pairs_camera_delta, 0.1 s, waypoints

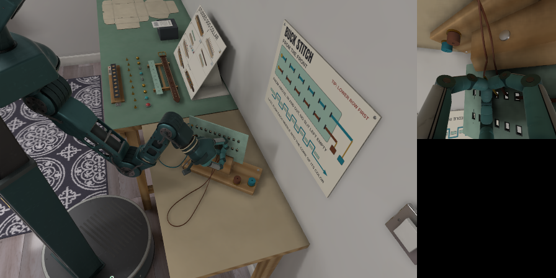R 53 50 998, 65 10 75, -20 -93 30, 0, tips 0 -5 137, 10 6 137, -6 3 137. Base. Camera 889, 4 -67 -74

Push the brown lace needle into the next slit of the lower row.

position x=+0 y=-1 z=+2 rotation rx=+4.8 ry=+0.8 rz=-0.5 grip=+4 thumb thumb_x=+0 thumb_y=+15 thumb_z=-12 index index_x=-17 index_y=-10 index_z=-16 middle middle_x=+18 middle_y=-10 middle_z=-17
